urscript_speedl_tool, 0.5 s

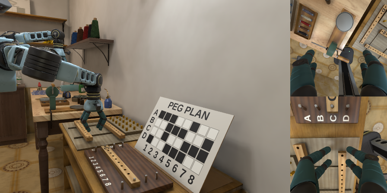R -229 293 897, 1 100 -1, -87 0 -50, 37, tips 19 -26 131, 19 27 131, -19 26 131, -19 -26 131. L -572 43 1338, 0 100 0, 84 0 -55, 112, tips 19 66 131, 19 -66 131, -19 -66 131, -19 66 131. Base. Camera 383, 1 15 99, 100 -4 0

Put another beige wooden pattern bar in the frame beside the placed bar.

speedl(in_tool([-0.233, 0.014, 0.006, 0.00, 0.00, -0.02]), a=5) # right
rq_move(171) # right
set_thumb([0.000, 0.000, 0.000]) # right
set_index([0.000, 0.000, 0.000]) # right
set_middle([0.000, 0.000, 0.000]) # right
set_ring([0.000, 0.000, 0.000]) # right
speedl(in_tool([0.001, 0.000, 0.000, 0.00, 0.00, 0.00]), a=5) # left
rq_move(0) # left
set_thumb([0.000, 0.000, 0.000]) # left
set_index([0.000, 0.000, 0.000]) # left
set_middle([0.000, 0.000, 0.000]) # left
set_ring([0.000, 0.000, 0.000]) # left
set_base([0.000, 0.000, 0.000])
